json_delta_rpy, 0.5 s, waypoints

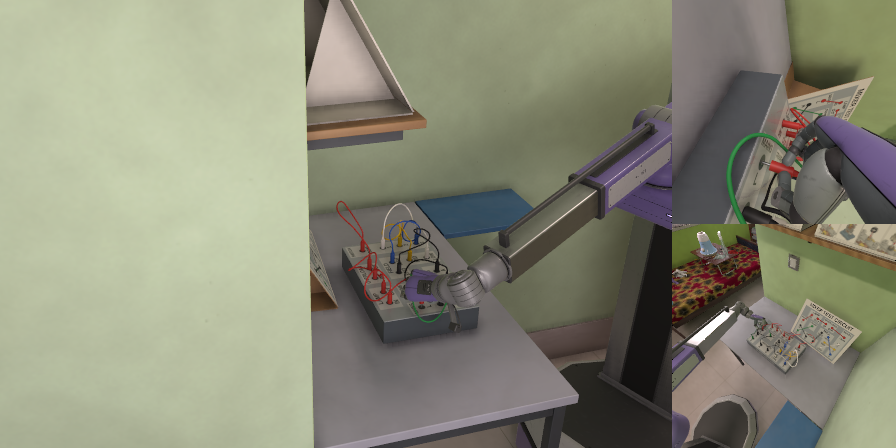R 754 -169 894, -62 -51 -60, 64 -77 0, 0, tips 16 37 105, 20 56 103, 7 32 70, -8 29 64, -17 31 56. Base. Camera 1866 965 1928, -53 -71 -47, -80 60 0

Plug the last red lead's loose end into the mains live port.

{"arm": {"position": {"x": 2.6, "y": 5.2, "z": -4.0}, "rotation": {"roll": 0.1, "pitch": 0.0, "yaw": 0.2}, "thumb": {"thumb_x": 4.8, "thumb_y": 18.3, "thumb_z": -13.0}, "index": {"index_x": 3.0, "index_y": -16.4, "index_z": -12.4}, "middle": {"middle_x": 0.0, "middle_y": -0.1, "middle_z": 0.2}, "ring": {"ring_x": -0.4, "ring_y": 0.2, "ring_z": -1.1}, "little": {"little_x": 0.5, "little_y": 0.1, "little_z": 1.1}}, "base": {"forward": 0.0, "left": 0.1, "turn_left": 0.0}}
